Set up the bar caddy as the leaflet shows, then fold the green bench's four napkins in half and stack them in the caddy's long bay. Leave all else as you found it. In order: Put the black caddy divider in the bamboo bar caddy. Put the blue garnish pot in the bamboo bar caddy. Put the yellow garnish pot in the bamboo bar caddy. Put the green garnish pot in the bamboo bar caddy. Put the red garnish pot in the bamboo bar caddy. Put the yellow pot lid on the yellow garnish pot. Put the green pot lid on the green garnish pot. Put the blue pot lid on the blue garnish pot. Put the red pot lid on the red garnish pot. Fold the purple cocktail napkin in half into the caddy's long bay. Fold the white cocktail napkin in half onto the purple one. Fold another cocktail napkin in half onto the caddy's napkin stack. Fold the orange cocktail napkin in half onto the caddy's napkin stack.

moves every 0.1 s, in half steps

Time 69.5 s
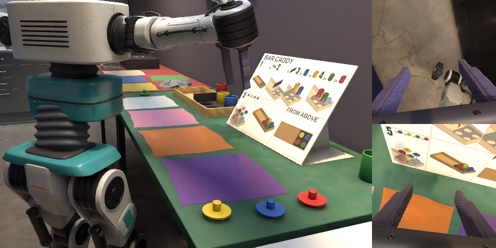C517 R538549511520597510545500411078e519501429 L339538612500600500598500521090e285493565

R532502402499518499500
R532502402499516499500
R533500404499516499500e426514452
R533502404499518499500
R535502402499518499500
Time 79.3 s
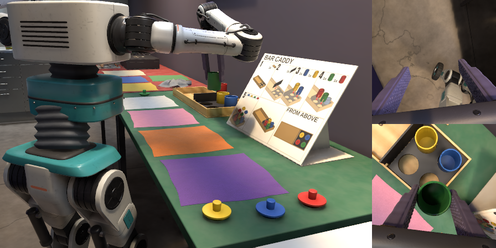C517 R525556581516597520579500439055e540516502 L339538612500600500598500521090e285493565

R502562530
R501564510
R501552499
R500536497
R500518500
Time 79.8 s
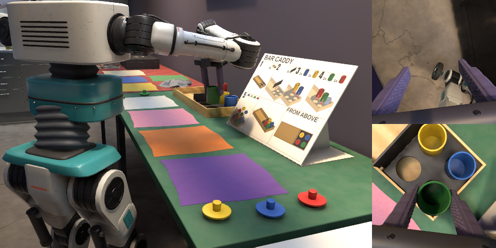C517 R525571585515597521581500441055e539521501 L339538612500600500598500521090e285493565

R500506500
hold
hold
R501504499
R504508499
R503514500
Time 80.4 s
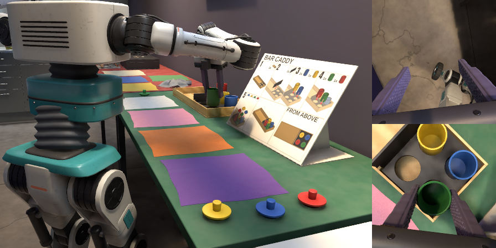C517 R526572585515597521581500441055e539522501 L339538612500600500598500521090e285493565

R501516499
R501518499
R500520500
R500520500
R499518499
